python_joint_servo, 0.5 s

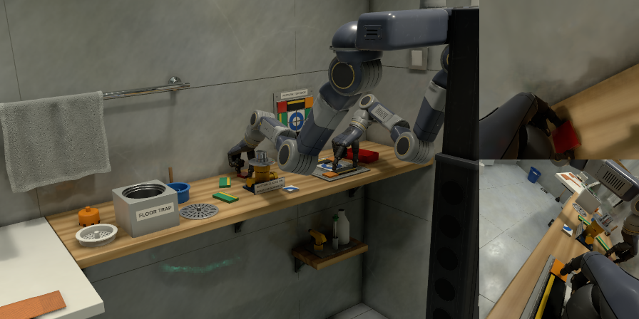R joints -27 25 44 84 27 -111 -95, 438 -104 853, 1 12 -99, 0 99 12, 59, tips 15 -4 125, 15 97 126, 6 45 63, -10 43 56, -22 42 51. L joints 12 39 -31 61 1 -63 31, 651 184 835, 0 0 -100, -98 -21 0, 23, tips 15 -20 124, 15 -72 126, 6 -44 74, -10 -40 66, -22 -39 60. Torso joints 620. Base. Camera -811 1107 1400, 81 -50 -29, -54 -84 -5
right.servo_j([-0.468, 0.442, 0.766, 1.471, 0.475, -1.937, -1.650])
right.gripper.move(0.059)
right.move_thumb(0.015, -0.004, 0.125)
right.move_index(0.015, 0.097, 0.126)
right.move_middle(0.006, 0.045, 0.063)
right.move_ring(-0.010, 0.043, 0.056)
right.move_little(-0.022, 0.042, 0.051)
left.servo_j([0.213, 0.678, -0.542, 1.068, 0.019, -1.091, 0.534])
left.gripper.move(0.023)
left.move_thumb(0.015, -0.020, 0.124)
left.move_index(0.015, -0.072, 0.126)
left.move_middle(0.006, -0.044, 0.074)
left.move_ring(-0.010, -0.040, 0.066)
left.move_little(-0.022, -0.039, 0.060)
torso.move(0.620)
base.move(0.000, 0.000, 0.000)

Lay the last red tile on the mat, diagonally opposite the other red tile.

right.servo_j([-0.579, 0.160, 0.963, 1.871, 0.761, -1.910, -1.348])
right.gripper.move(0.063)
right.move_thumb(0.015, -0.006, 0.125)
right.move_index(0.015, 0.099, 0.126)
right.move_middle(0.006, 0.044, 0.074)
right.move_ring(-0.010, 0.041, 0.063)
right.move_little(-0.021, 0.039, 0.058)
left.servo_j([0.215, 0.677, -0.541, 1.069, 0.019, -1.093, 0.532])
left.gripper.move(0.006)
left.move_thumb(0.016, -0.036, 0.121)
left.move_index(0.017, -0.057, 0.122)
left.move_middle(0.006, -0.044, 0.069)
left.move_ring(-0.010, -0.040, 0.061)
left.move_little(-0.021, -0.040, 0.056)
